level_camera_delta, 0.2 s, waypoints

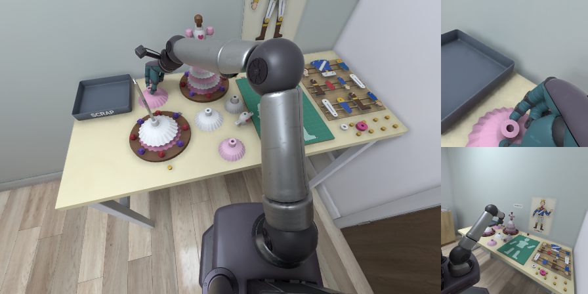R -278 494 570, -40 88 -26, -54 0 84, 15, tips 15 25 124, 15 67 126, 6 44 74, -10 41 66, -21 39 59. Base. Camera 546, 0 86 52, 100 0 0

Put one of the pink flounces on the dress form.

R499501500500500500494t500503500i500494500m500500500r500500500l500500500 B500500500
